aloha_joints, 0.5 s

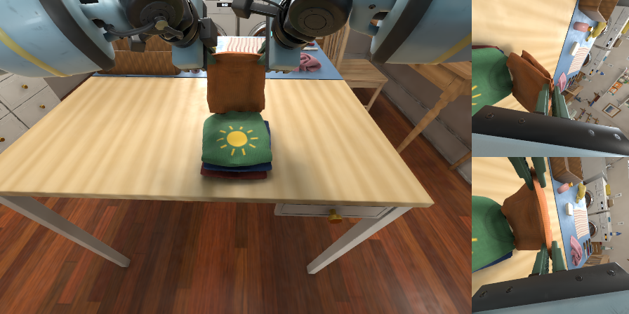R joints 149 25 -100 93 68 -59 -18, 685 -53 1004, 75 23 -63, 64 1 77, 8. L joints 138 27 -86 93 -118 67 -24, 687 66 1004, 74 -22 -63, 65 0 76, 8. Torso joints 272. Base. Camera 233 1 1171, 67 1 -75, 2 -100 0
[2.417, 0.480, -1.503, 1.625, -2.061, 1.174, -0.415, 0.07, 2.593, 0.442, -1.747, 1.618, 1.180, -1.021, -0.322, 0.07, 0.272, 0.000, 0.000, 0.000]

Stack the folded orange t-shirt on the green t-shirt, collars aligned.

[2.440, 0.545, -1.520, 1.834, -2.089, 1.236, -0.274, 0.05, 2.620, 0.501, -1.744, 1.826, 1.123, -1.092, -0.176, 0.06, 0.273, 0.000, 0.000, 0.000]
